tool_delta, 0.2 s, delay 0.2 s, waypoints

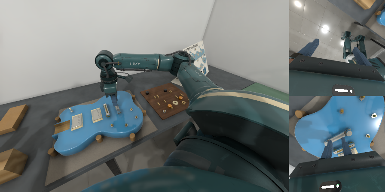R -148 337 371, -1 100 0, 20 0 -98, 29. L -440 86 -158, 0 100 0, 73 0 69, 110. Base. Head -43 39. Camera 424, 0 63 78, 100 0 0

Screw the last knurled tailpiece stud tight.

R503510500500500441500 B500500500 E500500
